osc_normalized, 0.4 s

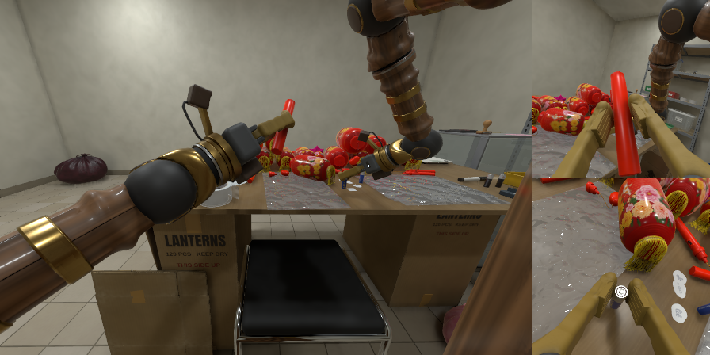R 355 -650 64, 80 -17 -58, -21 -98 0, 12. L 365 -321 226, -2 -94 33, -86 19 48, 18. Head -46 18. Camera 152 -67 240, 66 -68 -32, -72 -70 1

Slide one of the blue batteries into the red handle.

[0.056, 0.316, 0.430, 0.244, 0.091, 0.220, 0.89, 0.000, 0.000, 0.000, 0.000, 0.000, 0.000, 0.84, 0.000, 0.000]
